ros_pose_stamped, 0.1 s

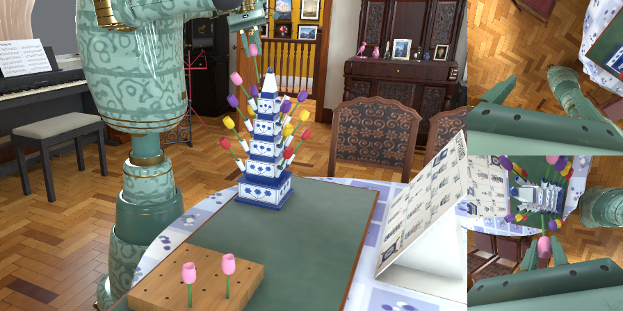R 385 -38 450, 25 -10 -96, -97 -4 -25, 24. L 346 341 422, 0 0 -100, 1 -100 0, 110. Base. Camera 506 -1281 568, -14 93 -34, 99 15 1
right_pose: {position: {x: 0.3846, y: -0.0378, z: 0.4498}, orientation: {x: -0.710, y: 0.691, z: -0.125, w: 0.051}}
right_gripper: {position: 0.0241}
left_pose: {position: {x: 0.3463, y: 0.3407, z: 0.4219}, orientation: {x: 1.000, y: 0.004, z: -0.001, w: 0.000}}
left_gripper: {position: 0.1100}
base: {forward: 0.0000, left: 0.0000, turn_left: 0.000}

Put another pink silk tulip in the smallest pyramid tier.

right_pose: {position: {x: 0.3869, y: -0.0361, z: 0.4399}, orientation: {x: -0.710, y: 0.691, z: -0.123, w: 0.054}}
right_gripper: {position: 0.0193}
left_pose: {position: {x: 0.3463, y: 0.3401, z: 0.4222}, orientation: {x: 1.000, y: 0.004, z: -0.001, w: 0.000}}
